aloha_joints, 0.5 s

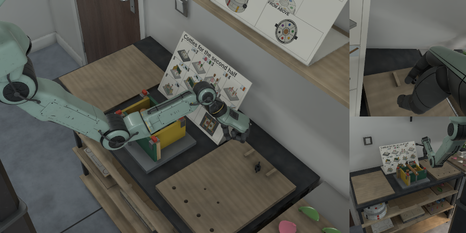R joints 27 32 75 -21 -75 33, 682 -363 119, 1 -2 -100, 50 -86 2, 16, tips 19 31 149, 21 81 150, 8 53 89, -13 48 80. Torso joints 764. Camera -315 -942 1434, 51 46 -73, 67 -75 0
[0.467, 0.556, 1.309, -0.358, -1.303, 0.572, 0.14, 0.019, 0.031, 0.149, 0.021, 0.081, 0.150, 0.008, 0.053, 0.089, -0.013, 0.048, 0.080, 0.764]

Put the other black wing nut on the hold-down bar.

[0.613, 0.705, 0.953, -0.307, -1.052, 0.502, 0.15, 0.019, 0.030, 0.149, 0.020, 0.082, 0.151, 0.007, 0.053, 0.089, -0.013, 0.049, 0.080, 0.764]
